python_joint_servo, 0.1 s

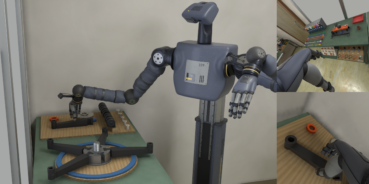R joints -2 36 43 79 -9 -94 76, 252 -738 68, 0 0 -100, -55 -84 0, 46, tips 15 16 125, 21 78 126, 4 77 126, -13 78 122, -28 80 109. L joints 43 71 -13 130 71 -97 42, 440 330 384, 0 0 -100, -100 0 0, 96, tips 15 12 123, 21 -106 124, 4 -106 125, -13 -107 122, -28 -104 102. Torso joints 776. Base. Camera 1683 735 796, -79 -55 -27, -57 82 2
right.servo_j([-0.035, 0.623, 0.754, 1.375, -0.161, -1.643, 1.318])
right.gripper.move(0.046)
right.move_thumb(0.015, 0.016, 0.125)
right.move_index(0.021, 0.078, 0.126)
right.move_middle(0.004, 0.077, 0.126)
right.move_ring(-0.013, 0.078, 0.122)
right.move_little(-0.028, 0.080, 0.109)
left.servo_j([0.753, 1.246, -0.233, 2.264, 1.246, -1.686, 0.730])
left.gripper.move(0.096)
left.move_thumb(0.015, 0.012, 0.123)
left.move_index(0.021, -0.106, 0.124)
left.move_middle(0.004, -0.106, 0.125)
left.move_ring(-0.013, -0.107, 0.122)
left.move_little(-0.028, -0.104, 0.102)
torso.move(0.776)
base.move(0.000, 0.000, 0.000)

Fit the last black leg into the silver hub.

right.servo_j([-0.035, 0.606, 0.745, 1.320, -0.167, -1.570, 1.329])
right.move_little(-0.027, 0.080, 0.109)
left.servo_j([0.753, 1.245, -0.234, 2.263, 1.245, -1.687, 0.729])
